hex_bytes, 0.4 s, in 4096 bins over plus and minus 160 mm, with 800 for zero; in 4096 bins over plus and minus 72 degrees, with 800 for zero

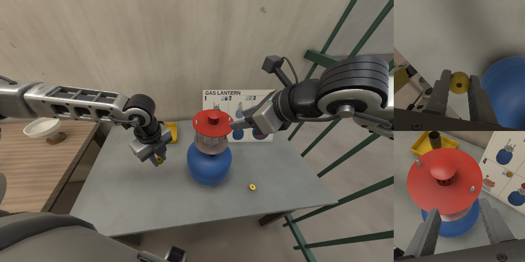R 123 236 283, -39 73 57, 70 -17 69, 51. L -130 392 252, 1 100 1, 66 -1 75, 23. Base. Head 17 45. Camera 610, 0 71 71, 100 0 0

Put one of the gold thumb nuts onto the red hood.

3929477918C86BB4B589A7CC8B42BA8037FD692D9F800800800800800
